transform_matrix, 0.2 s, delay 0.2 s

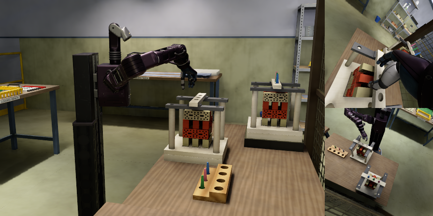R 428 -170 347, 1 0 -100, 60 80 0, 53, tips 13 6 105, 20 71 106, 5 72 106, -8 34 55, -18 33 50. Base. Camera 328 -1791 586, -1 98 -21, 100 1 0
matrix: -0.798 0.603 0.009 0.428 0.603 0.798 -0.005 -0.170 -0.010 0.001 -1.000 0.347; gripper: 0.053; thumb: 0.013 0.006 0.105; index: 0.020 0.071 0.106; middle: 0.005 0.072 0.106; ring: -0.008 0.034 0.055; little: -0.018 0.033 0.050
base: 0.000 0.000 0.000

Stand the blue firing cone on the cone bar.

matrix: -0.861 0.508 0.009 0.424 0.508 0.861 -0.002 -0.170 -0.009 0.003 -1.000 0.348; thumb: 0.013 0.007 0.105; index: 0.020 0.072 0.106; ring: -0.008 0.033 0.056
